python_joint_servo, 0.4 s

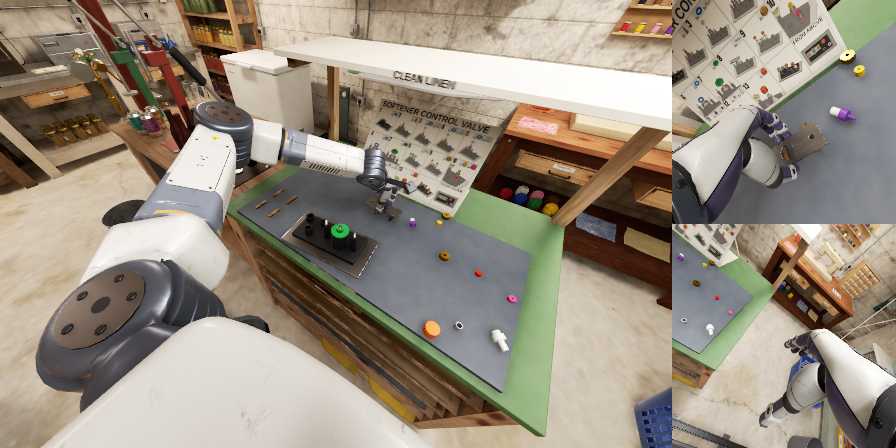R joints 72 111 -23 139 -68 86 -141, 291 -346 1195, 0 0 -100, 100 0 0, 96, tips 15 -12 123, 21 106 124, 4 106 125, -13 107 122, -28 104 102. L joints 95 47 -114 93 57 -48 65, 649 251 902, 1 0 -100, -100 -1 -1, 35, tips 15 -21 124, 24 -71 125, 6 -71 125, -9 -40 59, -21 -40 54. Torso joints 691. Base. Head 37 47. Camera 115 48 1402, 54 41 -73, 60 -80 0
right.servo_j([1.258, 1.932, -0.395, 2.433, -1.193, 1.504, -2.469])
right.gripper.move(0.096)
right.move_thumb(0.015, -0.012, 0.123)
right.move_index(0.021, 0.106, 0.124)
right.move_middle(0.004, 0.106, 0.125)
right.move_ring(-0.013, 0.107, 0.122)
right.move_little(-0.028, 0.104, 0.102)
left.servo_j([1.662, 0.823, -1.985, 1.625, 0.991, -0.835, 1.130])
left.gripper.move(0.035)
left.move_thumb(0.015, -0.021, 0.124)
left.move_index(0.024, -0.071, 0.125)
left.move_middle(0.006, -0.071, 0.125)
left.move_ring(-0.009, -0.040, 0.059)
left.move_little(-0.021, -0.040, 0.054)
torso.move(0.691)
base.move(0.000, 0.000, 0.000)
head.move(0.646, 0.820)

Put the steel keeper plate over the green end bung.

right.servo_j([1.260, 1.934, -0.400, 2.435, -1.194, 1.502, -2.470])
left.servo_j([1.812, 1.067, -1.985, 2.028, 0.964, -1.047, 1.232])
left.gripper.move(0.021)
left.move_thumb(0.016, -0.035, 0.121)
left.move_index(0.022, -0.064, 0.123)
left.move_middle(0.006, -0.064, 0.123)
left.move_ring(-0.009, -0.041, 0.058)
left.move_little(-0.021, -0.041, 0.052)
head.move(0.645, 0.820)
